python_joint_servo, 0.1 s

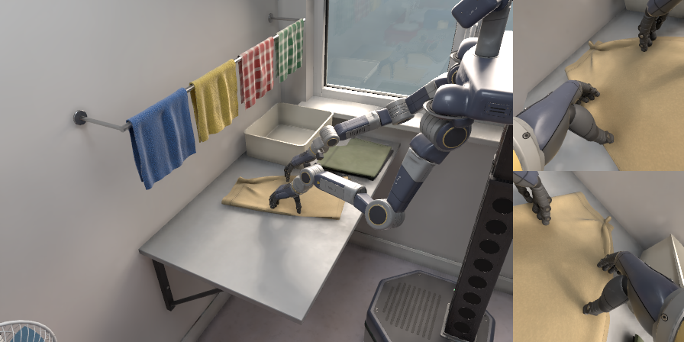R joints 9 48 -71 49 31 -39 31, 623 -9 779, 1 6 -100, 95 31 3, 85, tips 15 -3 125, 21 97 126, 4 97 126, -13 97 122, -28 98 106. L joints 38 31 -62 70 17 -48 22, 587 179 780, 2 -6 -100, -100 4 -2, 84, tips 15 3 125, 21 -96 126, 4 -97 126, -13 -97 122, -27 -94 107. Torso joints 631. Base. Camera -2 1299 1808, 45 -70 -56, -86 -50 -7
right.servo_j([0.163, 0.842, -1.240, 0.856, 0.533, -0.678, 0.539])
right.gripper.move(0.085)
right.move_thumb(0.015, -0.003, 0.125)
right.move_index(0.021, 0.097, 0.126)
right.move_middle(0.004, 0.097, 0.126)
right.move_ring(-0.013, 0.097, 0.122)
right.move_little(-0.028, 0.098, 0.106)
left.servo_j([0.656, 0.538, -1.082, 1.215, 0.291, -0.843, 0.379])
left.gripper.move(0.084)
left.move_thumb(0.015, 0.003, 0.125)
left.move_index(0.021, -0.096, 0.126)
left.move_middle(0.004, -0.097, 0.126)
left.move_ring(-0.013, -0.097, 0.122)
left.move_little(-0.027, -0.094, 0.107)
torso.move(0.631)
base.move(0.000, 0.000, 0.000)

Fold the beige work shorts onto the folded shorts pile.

right.servo_j([0.150, 0.840, -1.236, 0.830, 0.537, -0.660, 0.534])
right.move_index(0.021, 0.096, 0.126)
left.servo_j([0.651, 0.535, -1.081, 1.196, 0.290, -0.826, 0.378])
left.move_thumb(0.015, 0.002, 0.125)
left.move_middle(0.004, -0.096, 0.126)
left.move_little(-0.028, -0.097, 0.106)
